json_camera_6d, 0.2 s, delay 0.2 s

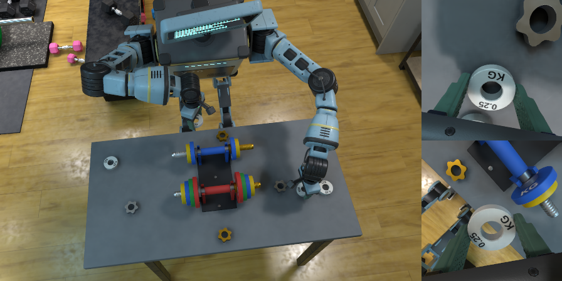R -60 -80 1370, 5 50 87, -39 81 -44, 58. L 375 195 1405, 4 49 87, -17 -86 49, 58. Base. Camera 2151, -2 -49 -87
{"right": {"position": [-0.060, -0.080, 1.370], "rotation": [0.919, 0.314, -0.237, -0.390, 0.809, -0.439], "gripper": 0.058}, "left": {"position": [0.375, 0.195, 1.405], "rotation": [-0.984, 0.167, -0.053, -0.172, -0.855, 0.489], "gripper": 0.058}, "base": [0.000, 0.000, 0.000]}

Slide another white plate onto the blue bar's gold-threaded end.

{"right": {"position": [-0.089, -0.063, 1.356], "rotation": [0.898, 0.144, -0.416, -0.324, 0.855, -0.405], "gripper": 0.048}, "left": {"position": [0.348, 0.161, 1.394], "rotation": [-0.967, 0.047, -0.252, -0.167, -0.861, 0.481], "gripper": 0.048}, "base": [0.000, 0.000, 0.000]}
